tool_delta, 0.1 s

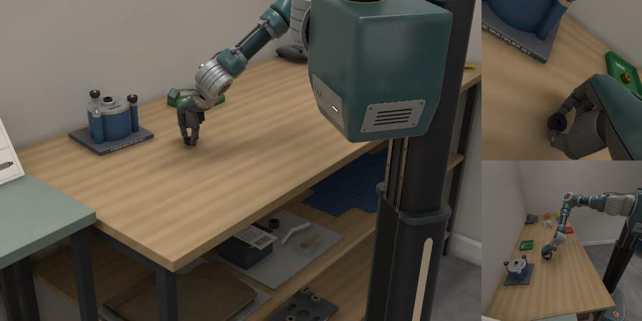R -131 712 1529, 0 100 0, -55 0 83, 11, tips 15 29 124, 15 65 125, 7 45 63, -10 43 56, -22 42 51. Base. Camera 731, 0 45 89, 100 -1 0

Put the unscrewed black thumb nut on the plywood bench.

R500500505500500500489t502518495i504480493m500500500r500500500l500500500 B500500500
